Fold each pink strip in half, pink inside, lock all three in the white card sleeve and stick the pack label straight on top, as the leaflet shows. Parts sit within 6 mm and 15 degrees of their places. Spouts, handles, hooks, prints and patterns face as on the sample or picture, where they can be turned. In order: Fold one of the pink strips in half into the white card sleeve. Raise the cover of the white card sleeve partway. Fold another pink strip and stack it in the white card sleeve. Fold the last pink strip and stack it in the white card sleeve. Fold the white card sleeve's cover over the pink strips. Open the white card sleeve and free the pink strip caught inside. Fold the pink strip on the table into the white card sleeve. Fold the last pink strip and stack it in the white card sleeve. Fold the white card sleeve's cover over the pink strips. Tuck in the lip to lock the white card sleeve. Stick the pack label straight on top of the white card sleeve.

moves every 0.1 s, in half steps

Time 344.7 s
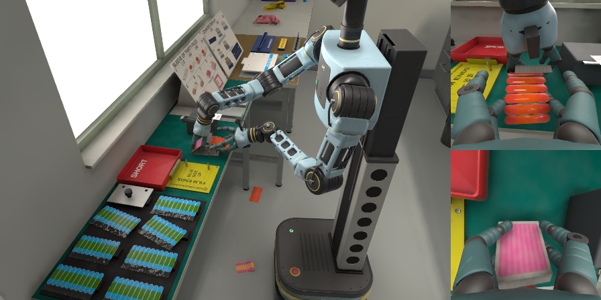C537 R465710545475595522512481597040t519472631i519528631m481529631r481471631e540661579 L486703536407531519520500598112t519566631i519434631m481478630r481532632e571686457

R491498503r500505500 L491504501
R486498504m500494499 L487506502
R484498505 L487506502
R484496505 L487506500
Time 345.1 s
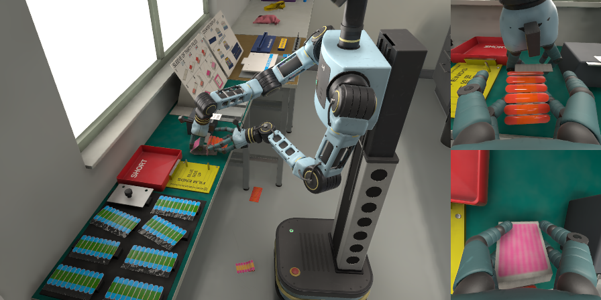C537 R463710545475595522512481597040t518472631i519528631m481529631r481471631e539660578 L484704537407531519520500598112t519566631i519434631m481478630r481532632e570686458

R486496504 L487506500
R486496504 L487504502
R487496502m500493498 L487504502r500496500
Rt500499500 Lr500496500
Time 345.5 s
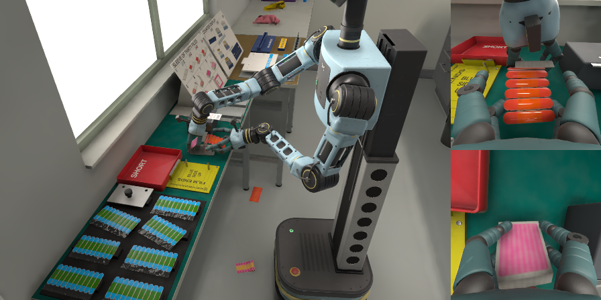C537 R460710546476595522512481597041t518471631i519528631m481529631r481472631e537659576 L481705537407531519520500598112t519566631i519434631m481481630r481527632e569685459

R498498501 Lr500495499
hold
Rm500493499 Lr500495499
hold
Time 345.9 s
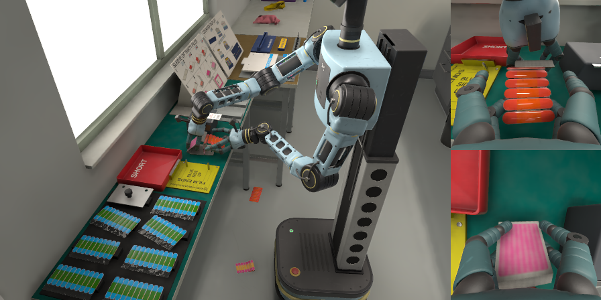C537 R459709546476595521512481597041t518471631i519528631m481529631r481472631e537658576 L481705537407531519520500598112t519566631i519434631m481481630r481525631e569685460

Lr500495499
Rr500505499
Rm500492499 Lr500495499
Rt500499500
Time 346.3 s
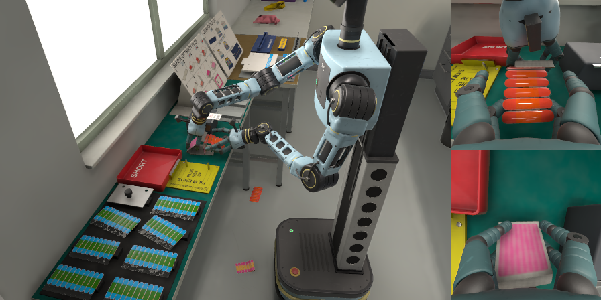C537 R459709546476595522512481597041t518471631i519528631m481529631r481472631e537658576 L481705537407531519520500598112t519566631i519434631m481481630r481522631e569685460

Lr500496499
Rt501500500
Rm500492499r500504500
hold
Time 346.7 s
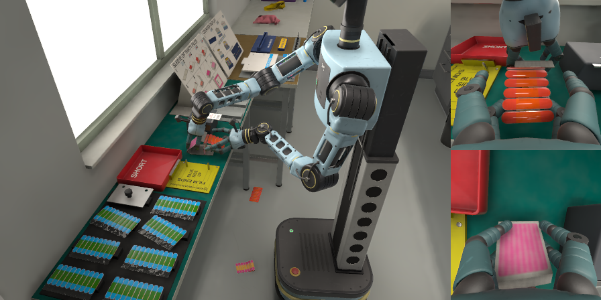C537 R459709546476595522512481597041t519472631i519528631m481529631r481472631e537658576 L481705537407531519520500598112t519566631i519434631m481481630r481521630e569685460

hold
Rt499500500
hold
Rm500491498
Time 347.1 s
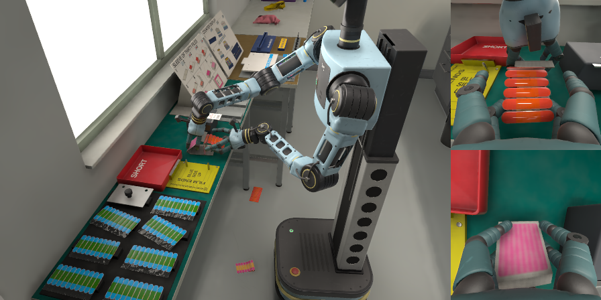C537 R459709546476595522512481597041t519472631i519528631m481529631r481472631e537658576 L481705537407531519520500598112t519566631i519434631m481481630r481521630e569685460

hold
Rr500504500
Rr500504501
hold
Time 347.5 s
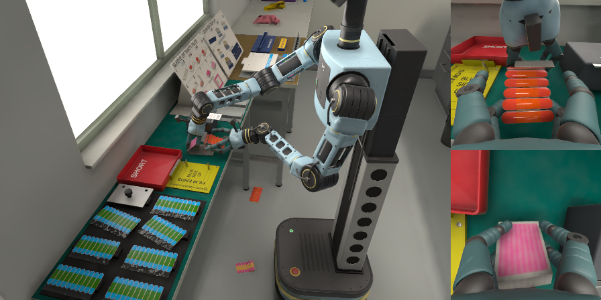C537 R459709546476595522512481597041t519472631i519528631m481528631r481471631e537658576 L481705537407531519519500598112t519566631i519434631m481481630r481521630e569685460

Rt499501500
hold
Rr500506500
hold
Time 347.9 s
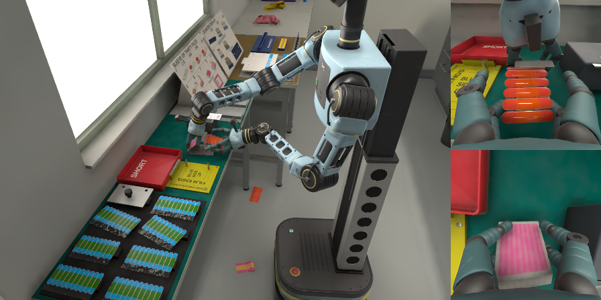C537 R459709546476595522512481597040t518472631i519528631m481528631r481470632e537658576 L481705537407531519519500598112t519566631i519434631m481481630r481521630e569685460

Rr500507499
hold
Rt500491500i500508500m500500499r500498500
R500498500496500499500t500476499i500520500m500515500r500483500
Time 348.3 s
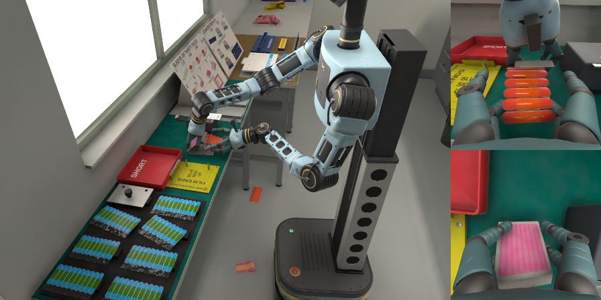C537 R459709546476595522512481597045t518470631i519531631m481529631r481470631e537658576 L481705537407531519519500598112t519566631i519434631m481481630r481521630e569685460

R500498500494500498500t500472499i500520500m500519500r500478500
R500498500492502498500t500474498m500521500r500478499 Lr500498500
R500496500492502498500t500493500m500512500r500488499
R501496498490504497500t500504500r500497499
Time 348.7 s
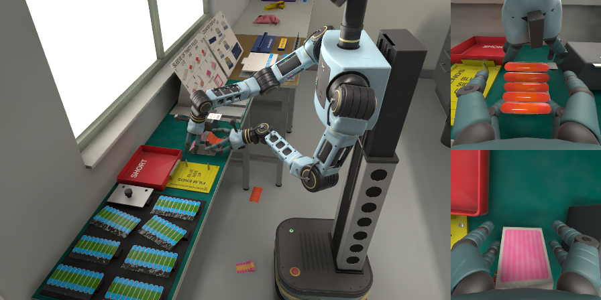C537 R459709546477596518513485598088t518444630i519548631m481549631r481449631e537658576 L481705537407531519520500598112t519566631i519434631m481481630r481519630e569685460

R501496498490504497500t500508501m500501500
R501496498490504497500r500502500
R501496498492504498500
R501496498492504498500
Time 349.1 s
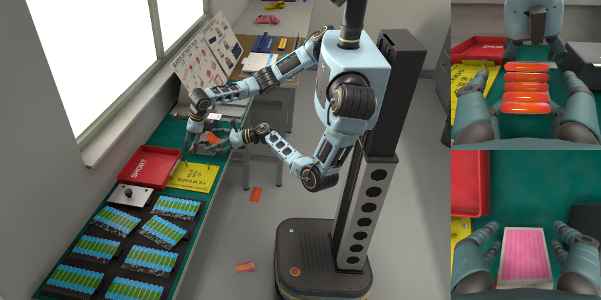C537 R459709546479597513516490598082t518450631i519549631m481549631r481450631e537658576 L481705537407531519520500598112t519566631i519434631m481481630r481518630e569685460

R501496498490504497500r500501500
R501496498490504497500
R500498500490504497500
R500498500492504498500
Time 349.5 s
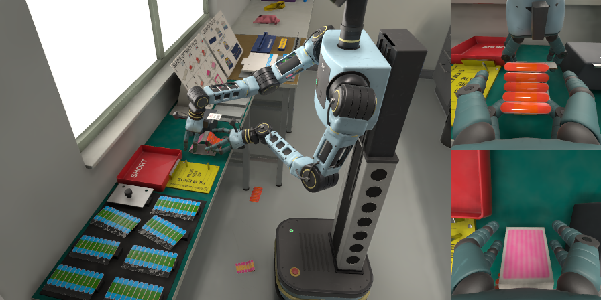C537 R459709546481598508518495598082t518450631i519549631m481549631r481451631e537658577 L481705537407531519520500598112t519566631i519434631m481481630r481518630e569685460

R502498499492504498500
R502496499492504498500
R502496499492502498500
R502498501494502498500
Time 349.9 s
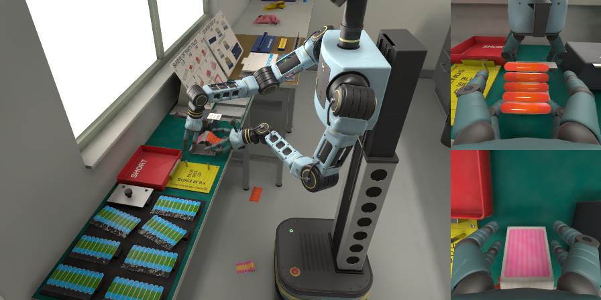C537 R459708545483598504520499598082t518450631i519549631m481549631r481451631e537657577 L481705537407531519520500598112t519566631i519434631m481481630r481518630e569685460

hold
hold
R502498499
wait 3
L504506499501500502500
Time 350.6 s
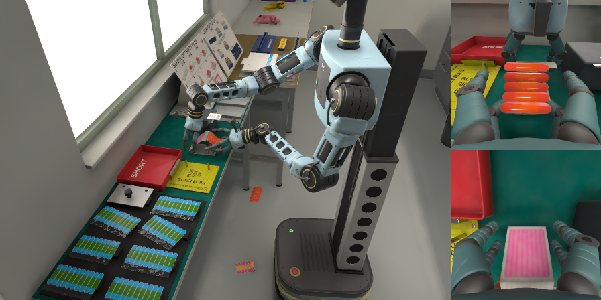C537 R459708545483599504520500598082t518450631i519549631m481549631r481451631e537657577 L481705537407531519520500598112t519566631i519434631m481481630r481518630e569685460

L509512499500500506500
L513518498501500509500
L515520498501500509500
L513520498502500507500
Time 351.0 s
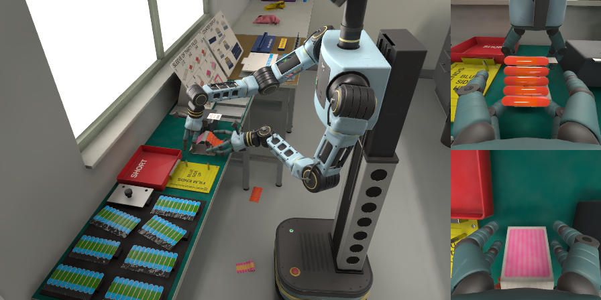C537 R459708545483599504520500598082t518450631i519549631m481549631r481451631e537657577 L482707537406527519520500598112t519566631i519434631m481481630r481518630e570685459

L511518497500500506500
L509510497501500504500
hold
hold
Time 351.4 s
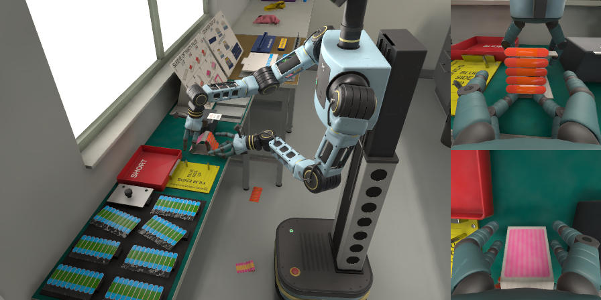C537 R459708545483599504520500598082t518450631i519549631m481549631r481451631e537657577 L483710537405524519520500598112t519566631i519434631m481481630r481518630e570686459

hold
hold
R502482499 Lt500488500i500512500m500465501r500536501
R505466497
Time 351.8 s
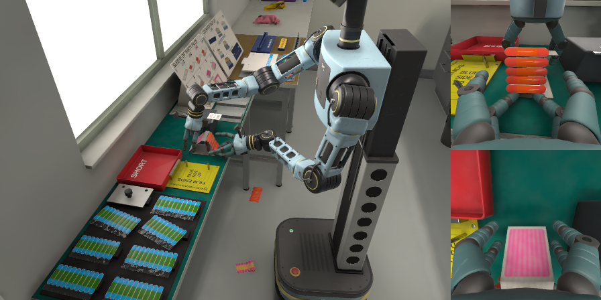C537 R459708545483599504520500598082t518450631i519549631m481549631r481451631e537657577 L484710537405524519520500598112t519564631i519435632m481478631r481522631e570686459

R505452497 L502500499
R507446496 L504500499
R512444493499500498500
R520446489 L504498499
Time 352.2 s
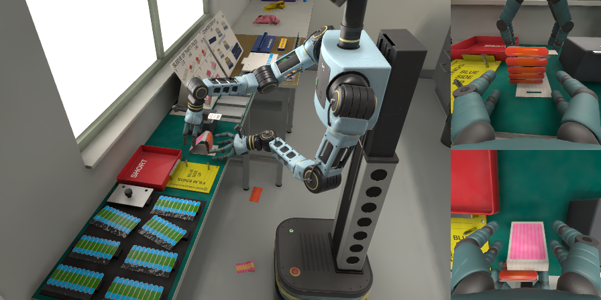C537 R460700545483599503520500598082t518450631i519549631m481549631r481451631e536656578 L484710537405524519520500598092t519554631i519446631m481447631r481553631e571686458

R525454487 L504498499
R527464487501500498500
R520478489
L504500499
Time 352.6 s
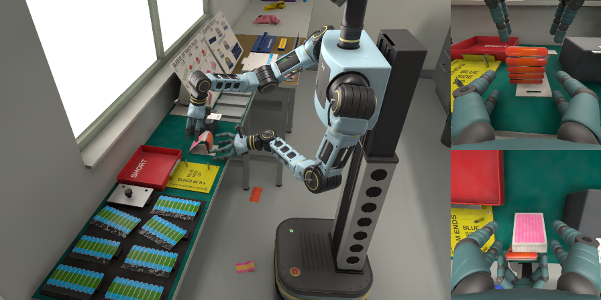C537 R463693543484599503520500598082t518450631i519549631m481549631r481451631e536657579 L484710536405524519520500598092t519554631i519446631m481447631r481554631e571686458

hold
hold
L502498499
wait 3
Rt500512500i500487500m500489500r500513500 L507486498
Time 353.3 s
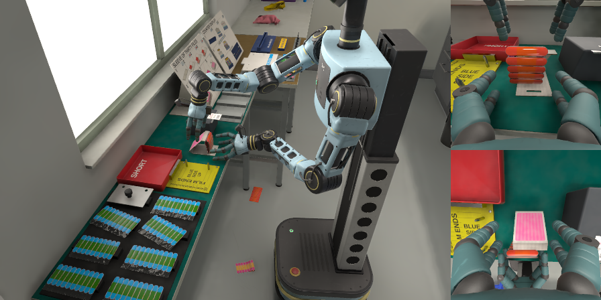C537 R464693542485599503520500598082t518450631i519549631m481549631r481451631e536657578 L484710536405524519520500598092t519554631i519446631m481447631r481554631e571686458

L514474496499500498500
Rt500512500i500488500m500489500r500512500 L523460494499500496500
Rt500512500i500488500m500489500r500512500 L529454494499500496500
Rt500512500i500488500m500489500r500512500 L540454491499500496500
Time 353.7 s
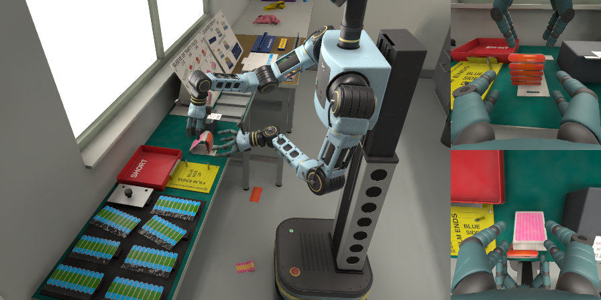C537 R464693542485599503520500598056t518464631i519536631m481538632r481464631e536657578 L487705536406527519520500598092t519554631i519446631m481447631r481554631e573686457

Rt500512500i500488500m500488500r500512500 L549460490499500496500
Rt500511500i500488500m500488500r500512500 L560468487499500496500
Rt500505500i500495500m500489500r500505500 L563476486499500496500
Rt500505500i500495500m500494499r500505500 L556484488499500496500
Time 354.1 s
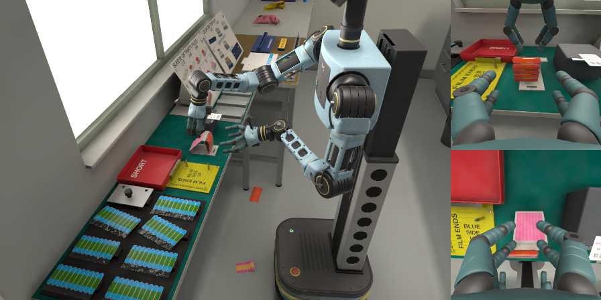C537 R464693542485599503520500598029t518478631i519523631m481525632r481477631e536657578 L496699534406530519520500598092t519554631i519446631m481447631r481554631e580687453

Rt500502500 L543488490
Rt500505499i500492498m500494498r500508498 L527494494
Rt500502499i500497499m500497499r500503499
Rt501500500i500499500m500499500r500501500
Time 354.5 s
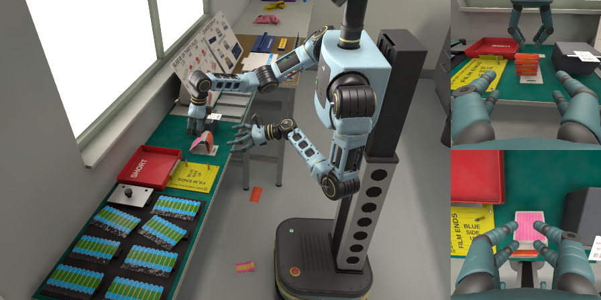C537 R464693542485599503520500598021t518481631i519518630m481519630r481482630e536657578 L502698532407531519520500598092t519554631i519446631m481447631r481554631e583686452

Rt500499501i500502501m500501501
hold
hold
R515504498e501504509
R526508496501502498500
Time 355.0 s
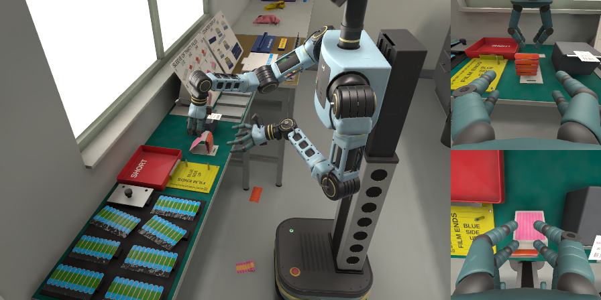C537 R465693542485599503520500598023t518480631i519520631m481520631r481480631e536657579 L502698532407531519520500598092t519554631i519446631m481447631r481554631e583686452

R533514493499502498500
R533520493
R527524494
R525526495
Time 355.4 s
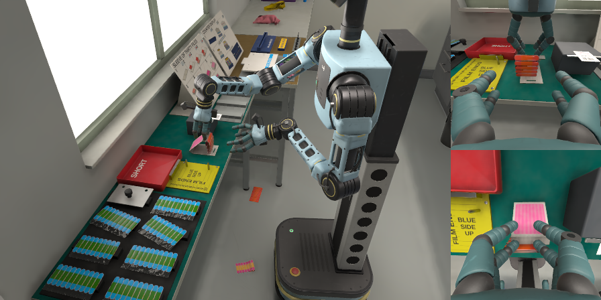C537 R470697541486599503521500598023t518480631i519520631m481520631r481480631e539660580 L502698532407531519520500598092t519554631i519446631m481447631r481554631e583687452

R523526494
R522526496
R520524496
R520526496502500501500
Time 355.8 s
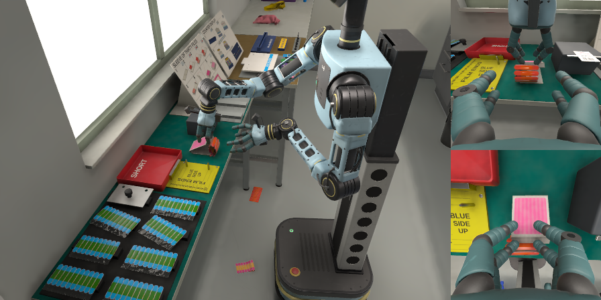C537 R473701540486599503521500598023t518480631i519520631m481520631r481480631e542663581 L502698532407531519520500598092t519554631i519446631m481447631r481554631e583687452

R518526497
R516526496
R513522498499500502500
R511520497
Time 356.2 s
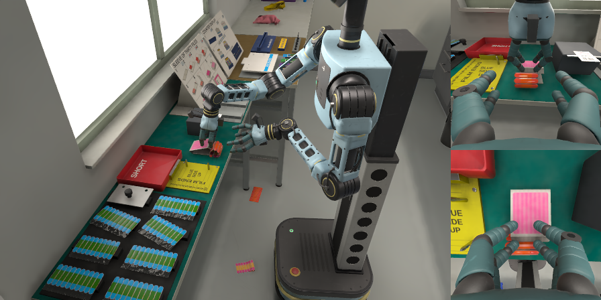C537 R475705540485599503521500598023t518480631i519520631m481520631r481480631e544666582 L502698532407531519520500598092t519554631i519446631m481447631r481554631e583687452

R509514499
hold
hold
hold
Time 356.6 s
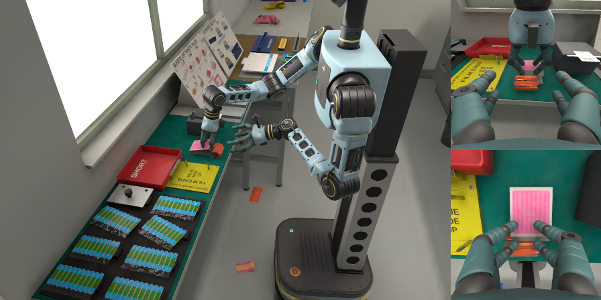C537 R476707540485599503521500598023t518480631i519520631m481520631r481480631e545667582 L502698532407531519520500598092t519554631i519446631m481447631r481554631e583687452

hold
R502504499498500493500
R504510499498500487500
R507512498498500487500
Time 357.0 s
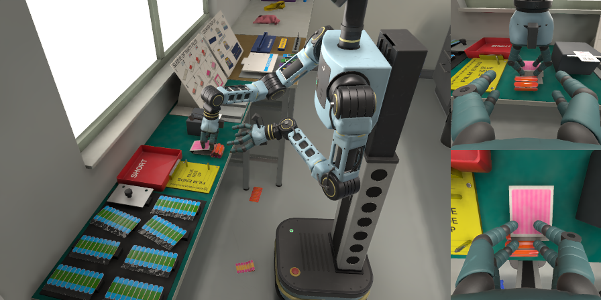C537 R476708540488599503521500598023t518480631i519520631m481520631r481480631e545666581 L502698532407531519520500598092t519554631i519446631m481447631r481554631e583687452

R509510497499500489500
R511508497
R513510498t500499500
R513514500r500499500
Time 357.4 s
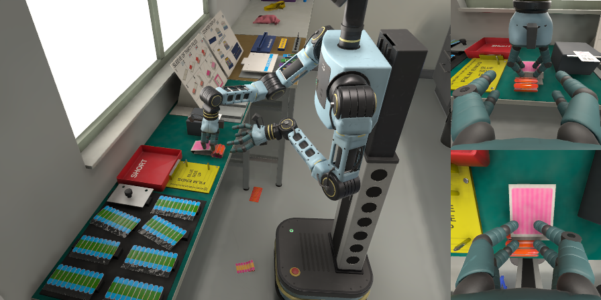C537 R477708539492600502521500598023t519481631i519520631m481520631r481480631e544666580 L502698532407531519520500598092t519554631i519446631m481447631r481554631e583687452

R513516500
R511518499t500498500
R511522499
R511524499499500496500i500501501
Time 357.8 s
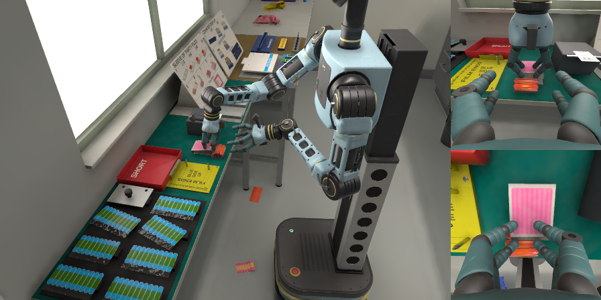C537 R478708539491600502521500598023t519481630i519520630m481520631r481480631e545666581 L502698532407531519520500598092t519554631i519446631m481447631r481554631e583686452

R511526499
R511528499t499500500i500498500m500496499r500503499
R511532499t500504499i500493498m500491497r500508497
Rt500507498i500488497m500486495r500513496
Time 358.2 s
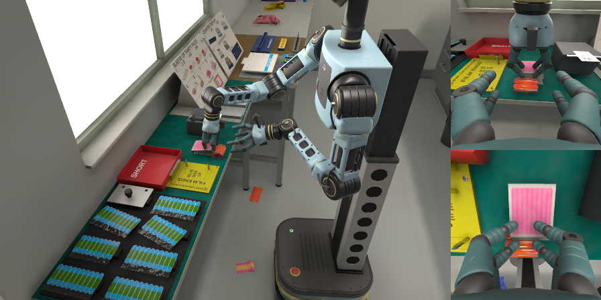C537 R478709539491600502521500598023t519481629i519519629m481516630r481483629e545667581 L502698532407531519520500598092t519554631i519446631m481447631r481554631e583686452

Rm500488496
hold
hold
Rt499503501i500498500m500502501r500500501
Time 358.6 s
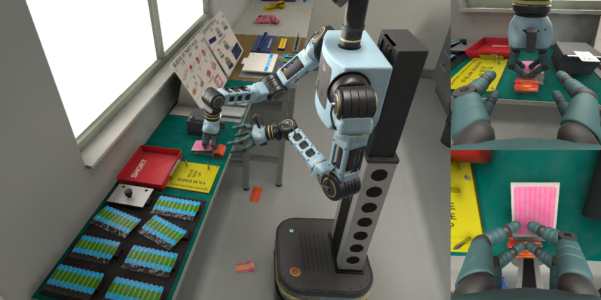C537 R478709538490600501521501598009t520485628i519510627m481507626r481492627e545667580 L502698532407531519520500598092t519554631i519446631m481447631r481554631e583687452

Rt499501502i500502502m500505502r500496502
Rt499499502i500505502m500507503r500494503
Rt499498502i500506503m500508503r500493503
Rt499497502i500507503m500508503r500492503
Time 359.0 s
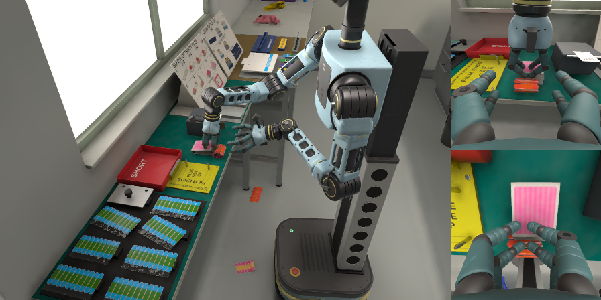C537 R478709538490600500521502598008t519485628i519509627m481509627r481491627e545667581 L502698532407531519520500598092t519554631i519446631m481447631r481554631e583687452

Ri500508503m500508503r500492503
Rm500508503r500492503
R509524505t499497502i500508503m500508503r500492503
R509520505503500490500i500508503
R506514506502500488500i500508503
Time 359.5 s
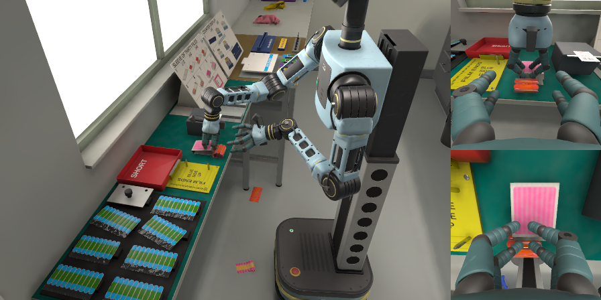C537 R478709539492600500521501598011t519484628i519511628m481513628r481487628e545667580 L502698532407531519520500598092t519554631i519446631m481447631r481554631e583687452

R505510506502500488500i500508503
R505506506500500487500t500497502m500505502r500495502
R503500505t500498502i500505502m500502501r500498501
R503498503501500490500t500499501
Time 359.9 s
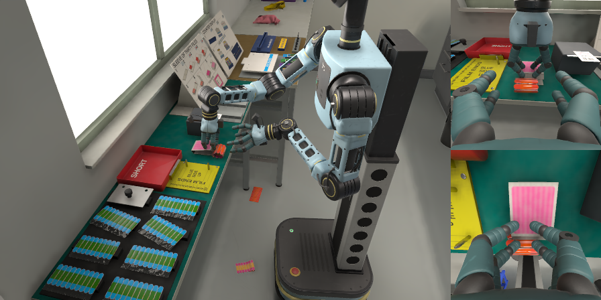C537 R478708539497600500521501598016t519482630i519514629m481517630r481483630e543665579 L502698532407531519520500598092t519554631i519446631m481447631r481554631e583687452

hold
Rt499500501i500503501
Rr500499500
Rt500499501m500501500
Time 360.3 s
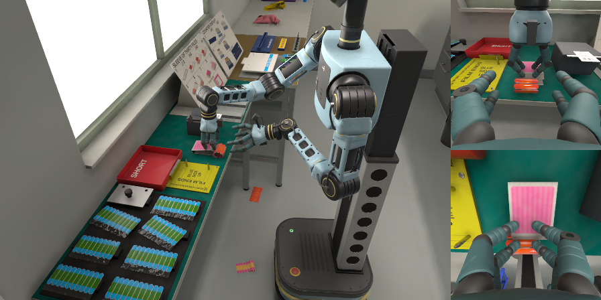C537 R478708539500600500521500598019t519482631i519517630m481517630r481483630e543665579 L502698532407531519520500598092t519554631i519446631m481447631r481554631e583687452

Rt500498501i500503501m500503501r500497501
Rt500497501i500503501
Rr500497501
Rm500504500r500497499
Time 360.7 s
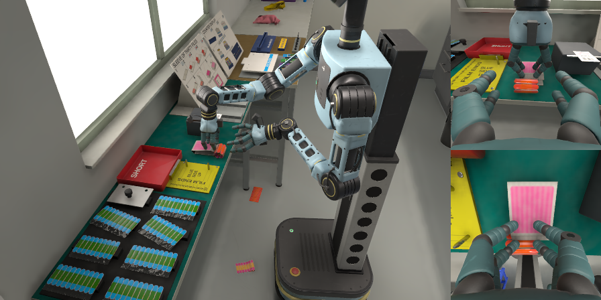C537 R478708539500600500521500598023t519480631i519519631m481520631r481481631e543665579 L502698532407531519520500598092t519554631i519446631m481447631r481554631e583687452

Rm500506501r500494501
hold
Rm500506501r500494501
Rm500506501r500494501
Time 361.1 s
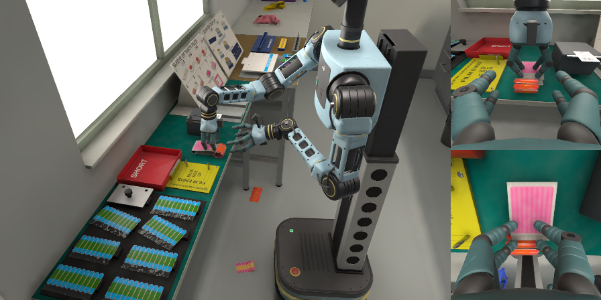C537 R478708539500600500521500598024t519480631i519520631m481526632r481477631e543665579 L502698532407531519520500598092t519554631i519446631m481447631r481554631e583687452

Rt500499500m500506501
Rm500506501r500494501
Rm500506501r500494501
Rm500506501r500494501
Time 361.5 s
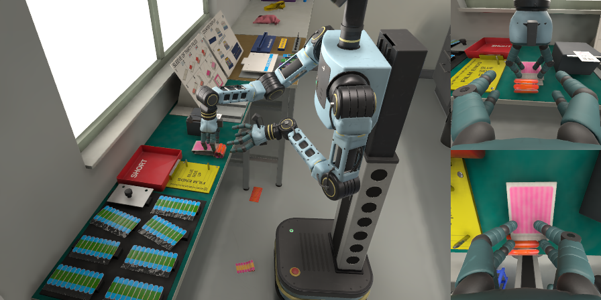C537 R478708539500600500521500598024t519479631i519520631m481532633r481473632e543665579 L502698532407531519520500598092t519554631i519446631m481447631r481554631e583687452

Rm500506500r500494501
Rm500506500r500494501
Rm500506500r500494501
Rm500506500r500494500
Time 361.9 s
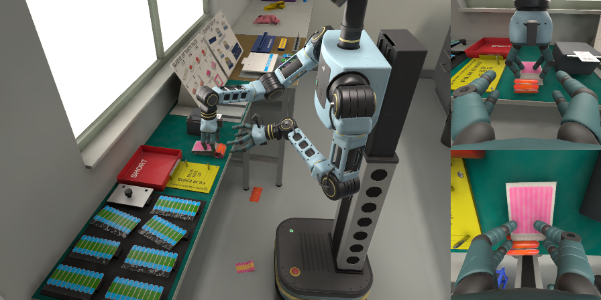C537 R478708539500600500521500598024t519479631i519520631m481539633r481468633e543665579 L502698532407531519520500598092t519554631i519446631m481447631r481554631e583687452

Rm500506500r500494500
Rm500506500r500494500
Rm500506500r500494500 Lt500496500i500503500m500504500r500496500
Rm500506499r500494500 L498500501t500488500i500511500m500513500r500488500
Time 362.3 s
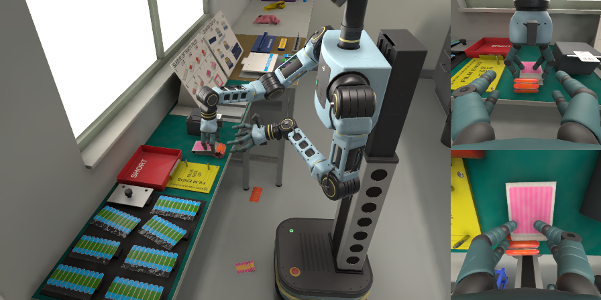C537 R478708539500600500521500598024t519479631i519520631m481545633r481462633e543665579 L502698532407531519520500598090t519552631i519447631m481448631r481553631e583687452

Rm500506499r500494500 L493502502t500488500i500511500r500488500
Rm500506499r500494500 L489502503t500488500i500511500m500513500r500488500
Rm500506499r500494500 L487504502t500488500i500511500m500512500r500488500
Rm500506499r500494500 L487504502t500488500i500511500m500512500r500488500
